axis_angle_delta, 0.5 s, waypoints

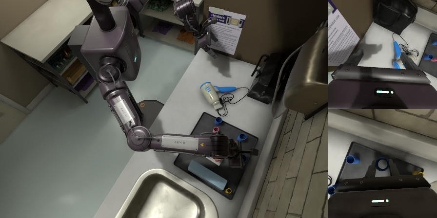R 670 -474 1013, 50 -1 -87, -3 -100 0, 34. L 554 88 1151, 64 -4 -77, -6 -100 0, 110. Base. Camera 428 -661 1907, -15 44 -89, 99 8 -12

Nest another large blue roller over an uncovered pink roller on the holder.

right position: -9.6 1.1 -1.0; rotation: -0.02 -0.02 -1.00 8.2; gripper: 3.2
left position: -0.1 0.0 0.0; rotation: 1.00 0.01 0.08 0.1
base: 0.0 0.0 0.0
